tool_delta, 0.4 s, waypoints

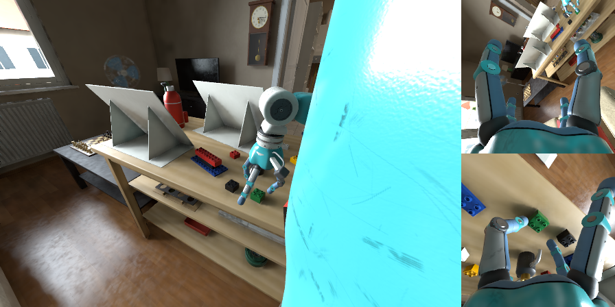R 81 287 324, -7 100 0, -79 -5 61, 47, tips 0 -30 123, 95 0 110, 0 30 123, -96 0 108. L -454 -67 -184, 37 26 89, 87 26 -43, 126, tips 0 73 123, 73 0 123, 0 -73 123, -73 0 123. Base. Head -60 30. Camera 339, 0 50 86, 100 0 0

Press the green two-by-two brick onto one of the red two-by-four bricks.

R501498533500500501499i502500498m500500500r500500500 L500500500 E500500
